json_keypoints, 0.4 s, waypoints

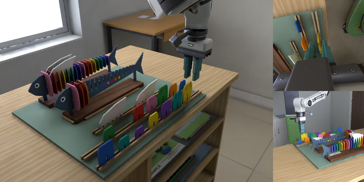R 613 100 907, 0 0 -100, -93 -37 0, 20. Camera 25 604 1259, 78 -40 -48, -47 -88 -2
{"arm": {"points": [613.1, 99.6, 1026.6, 632.0, 107.6, 906.6, 594.7, 92.7, 906.5]}}

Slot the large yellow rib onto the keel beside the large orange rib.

{"arm": {"points": [613.4, 100.1, 1009.0, 632.2, 108.0, 889.1, 594.9, 93.1, 889.0]}}
